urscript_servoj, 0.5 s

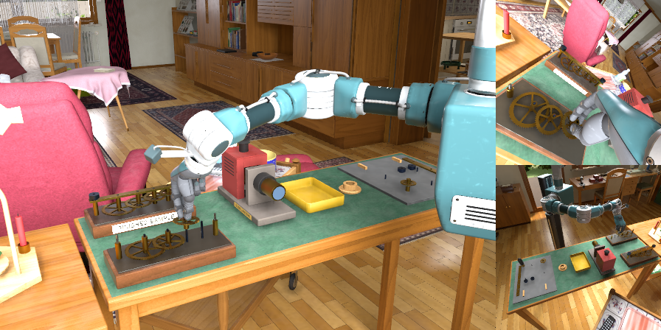R joints 92 5 -96 79 59 -97 110, 604 79 103, 0 1 -100, 80 -60 -1, 3, tips 15 36 123, 24 53 125, 6 55 125, -10 43 56, -22 42 51. Torso joints 599. Base. Camera 62 881 553, 41 -85 -34, -90 -44 -1
servoj([1.6064, 0.0802, -1.6762, 1.3725, 1.0245, -1.7002, 1.9266])
rq_move(248)
set_thumb([0.015, 0.036, 0.123])
set_index([0.024, 0.053, 0.125])
set_middle([0.006, 0.055, 0.125])
set_ring([-0.010, 0.043, 0.056])
set_little([-0.022, 0.042, 0.051])
set_torso([0.599])
set_base([0.000, 0.000, 0.0000])

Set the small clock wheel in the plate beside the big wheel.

servoj([1.5833, 0.0765, -1.6865, 1.3656, 1.0060, -1.6859, 1.9351])
rq_move(255)
set_thumb([0.015, 0.044, 0.121])
set_index([0.023, 0.050, 0.124])
set_middle([0.006, 0.051, 0.123])
set_little([-0.022, 0.042, 0.052])
